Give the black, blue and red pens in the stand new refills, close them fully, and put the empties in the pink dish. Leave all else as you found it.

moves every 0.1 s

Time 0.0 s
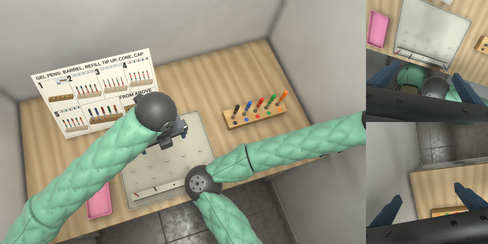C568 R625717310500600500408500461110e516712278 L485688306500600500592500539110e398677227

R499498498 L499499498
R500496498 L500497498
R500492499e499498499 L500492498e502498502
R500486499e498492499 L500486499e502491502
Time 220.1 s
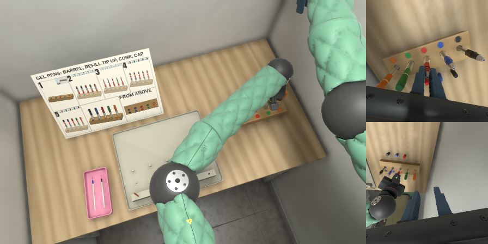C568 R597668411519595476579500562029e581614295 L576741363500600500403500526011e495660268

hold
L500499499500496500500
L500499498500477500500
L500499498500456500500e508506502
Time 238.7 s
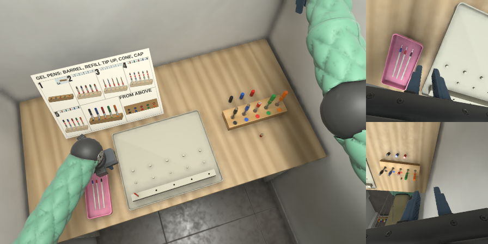C568 R596669411519595476579500562029e582614296 L433742299500600500591500541022e407653178

L544474474500487500500e498494493
L540476467500488500500e497495488
L534480466500490500500e497496487
L529483467499492499500e497497487
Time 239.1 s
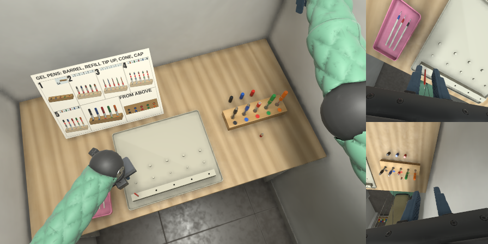C568 R596668410519595476579500562029e582615296 L450733287499600501582500557022e405649171

L521488474499494499500
L513491482
L507495491500499500500
L503497496
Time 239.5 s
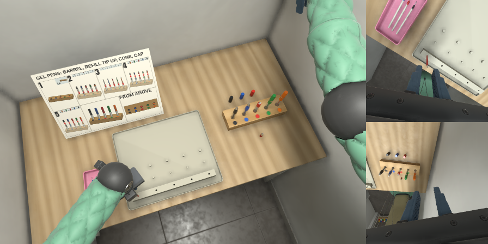C568 R597668411519595476579500562029e582615296 L456729279500600500579500562022e404648165

hold
hold
L503505498
L505512497
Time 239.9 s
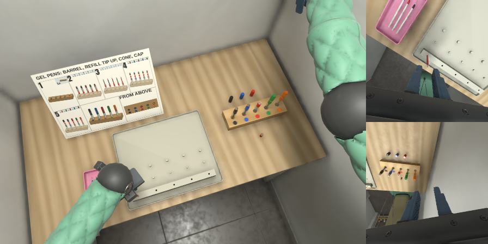C568 R596668411519595476579500562029e582615296 L456730278500600500579500562022e404648165

L505519498499500500500
L503523499
L502521499
L501516499e501506508
